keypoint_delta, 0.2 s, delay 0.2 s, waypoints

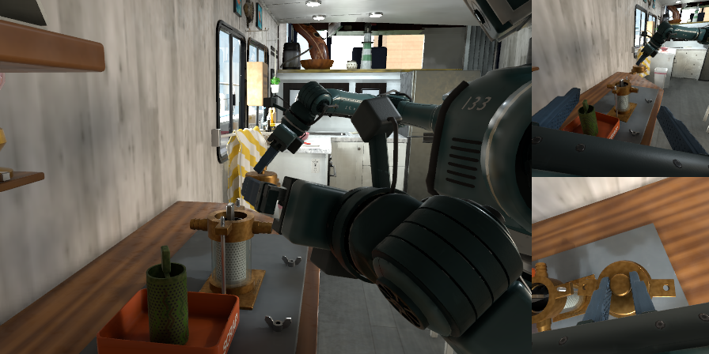R -11 170 968, -59 79 15, 23 -1 97, 27. L 40 108 412, -29 7 95, 93 26 26, 110. Base. Camera 1316, 0 20 98, 100 0 0

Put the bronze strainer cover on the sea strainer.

R463469394504499500484499449 L500500500501500499501499499 B500500500
